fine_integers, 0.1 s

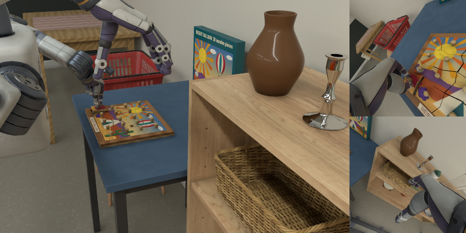R 278 -333 419, 0 0 -100, 100 0 0, 96, tips 15 -12 123, 21 106 124, 4 106 125, -13 107 122, -28 104 102. L 342 422 48, 0 0 -100, -51 -86 0, 1, tips 15 -36 124, 16 -58 125, 7 -45 63, -10 -42 56, -22 -42 51. Camera 108 -967 624, 34 84 -42, 93 -37 0
27776,-33254,41898,-22194,-22219,-8,9600,1495,-1208,12305,2111,10568,12423,395,10634,12531,-1255,10672,12162,-2815,10438,10221,34223,42214,4793,-30289,8247,0,130,1521,-3551,12424,1573,-5843,12536,664,-4519,6261,-960,-4194,5585,-2191,-4223,5065

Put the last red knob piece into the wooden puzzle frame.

27777,-33239,41902,-22204,-22210,-8,9600,1492,-1200,12307,2113,10562,12425,393,10631,12533,-1256,10666,12164,-2815,10434,10224,34042,42212,4644,-30379,7917,-1,0,1662,-4451,12143,1668,-4998,12250,660,-4517,6246,-971,-4178,5647,-2152,-4191,5110
